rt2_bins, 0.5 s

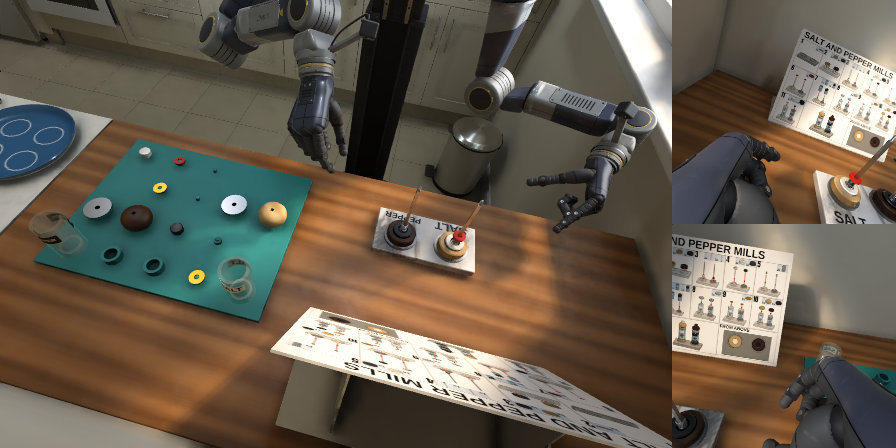R 478 -28 1022, 11 46 -88, 98 -21 1, 21, tips 15 22 124, 15 72 125, 6 44 74, -10 40 66, -21 39 60. L 403 390 951, 30 -81 -50, -94 -34 0, 72, tips 15 12 123, 15 -106 124, 6 -44 74, -10 -40 66, -22 -39 59. Base. Camera 928 48 1463, -57 -8 -82, -24 97 7

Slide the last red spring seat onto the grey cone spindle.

0 119 36 105 129 129 169 200 128 128 128 128 128 128 128 128 128 128 128 128 128 128 128 128 128 128 128 128 128 64 128 128 128 128 128 128 128 128 128 128 128 128 128 128 128 128 128 128
